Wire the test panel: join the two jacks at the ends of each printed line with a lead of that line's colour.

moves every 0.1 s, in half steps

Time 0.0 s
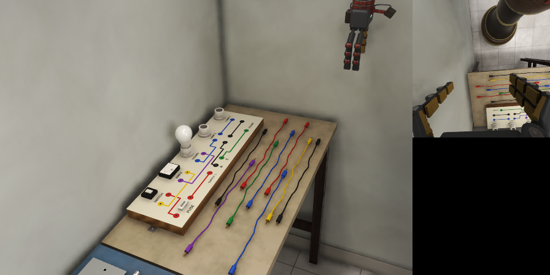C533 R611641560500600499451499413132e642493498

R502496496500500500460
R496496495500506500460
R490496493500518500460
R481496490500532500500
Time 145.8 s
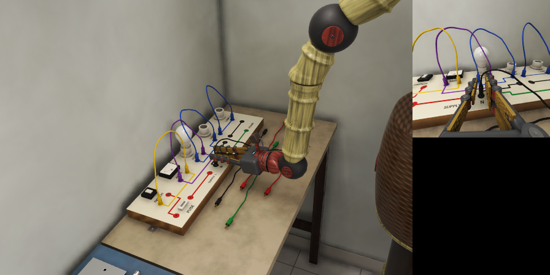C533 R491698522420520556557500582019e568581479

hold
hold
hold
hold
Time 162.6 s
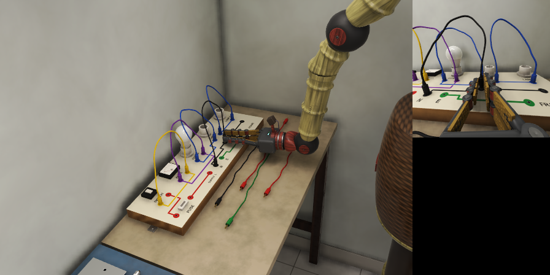C533 R502703555407509537537499593016e586596511

hold
R504494498
hold
R500486500497500494500
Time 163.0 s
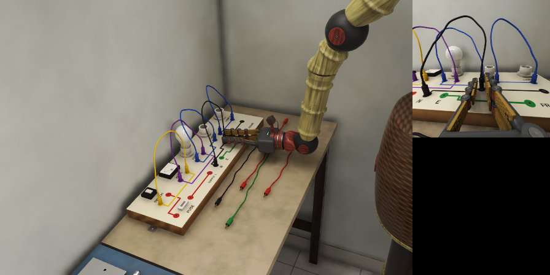C533 R502703555407509537537500593019e586595511

R496476502495500488500
R490466506494500487500
R494472503494500487500
R496480502496500491500
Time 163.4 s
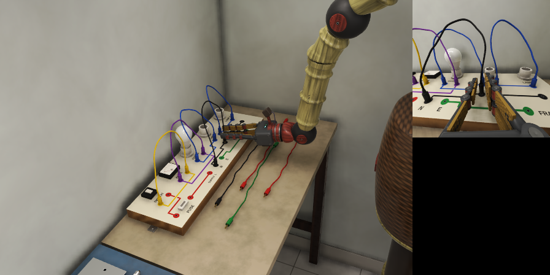C533 R500699556409518536537500593019e586585511

hold
hold
R501498498500500500488
R501496498
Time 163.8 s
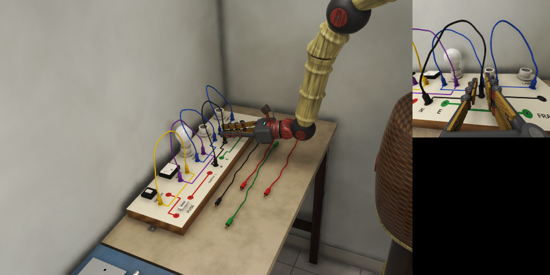C533 R500698556409521536537500593019e586583511

hold
hold
hold
hold
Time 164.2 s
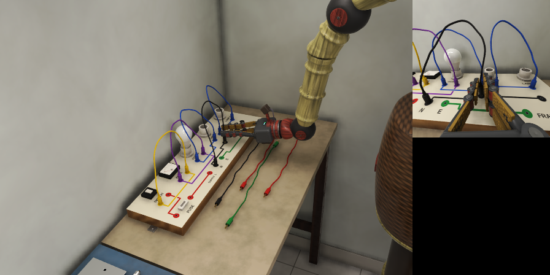C533 R500698556409521536537500593010e586583511

hold
hold
R501498498
R502506497
